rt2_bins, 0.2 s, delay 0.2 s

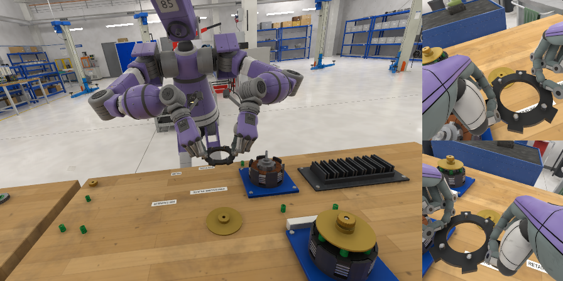R 537 41 124, 0 37 -93, 100 -1 0, 0, tips 17 37 106, 19 53 108, 6 45 62, -10 43 55. L 539 129 122, -1 -38 -93, -100 1 0, 0, tips 17 -37 106, 19 -53 109, 6 -45 63, -10 -43 56. Base. Camera 1115 47 440, -91 2 -41, 7 99 -9

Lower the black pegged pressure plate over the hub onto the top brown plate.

0 128 159 135 128 128 128 255 128 128 128 128 128 128 128 128 128 128 128 128 128 159 135 128 128 130 254 128 128 128 128 128 128 128 128 128 128 128 128 128 128 128
